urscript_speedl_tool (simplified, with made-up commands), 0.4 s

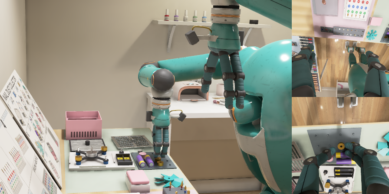R 58 441 1241, -2 100 1, 21 2 -98, 22, tips 0 -20 145, 12 19 146, -12 19 147. L 161 163 834, 0 100 0, -25 0 97, 126, tips 0 75 145, 12 -74 147, -12 -74 147. Base. Camera 481, 1 21 98, 100 -4 0

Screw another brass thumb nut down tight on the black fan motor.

right: speedl(in_tool([0.002, 0.001, 0.003, 0.00, 0.00, -0.02]), a=5)
right: rq_move(212)
right: set_thumb([0.000, 0.000, 0.000])
right: set_index([0.000, 0.000, 0.000])
right: set_middle([0.000, 0.000, 0.000])
left: speedl(in_tool([0.000, 0.000, 0.000, 0.00, 0.00, 0.00]), a=5)
left: rq_move(0)
left: set_thumb([0.000, 0.000, 0.000])
left: set_index([0.000, 0.000, 0.000])
left: set_middle([0.000, 0.000, 0.000])
set_base([0.000, 0.000, 0.000])
